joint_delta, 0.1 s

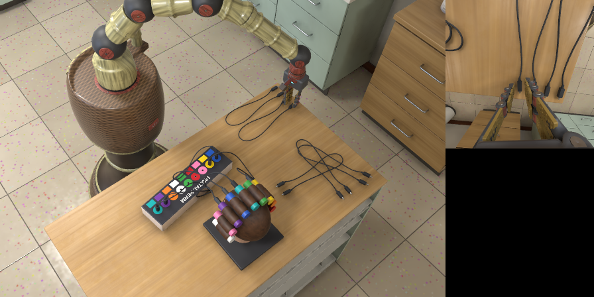R joints -32 38 32 60 3 48 -53, 635 397 896, 1 6 -100, -99 12 0, 24. Torso joints 260. Base. Camera 1104 -831 2437, -30 46 -83, 82 58 2

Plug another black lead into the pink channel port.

R501508506500500484509500
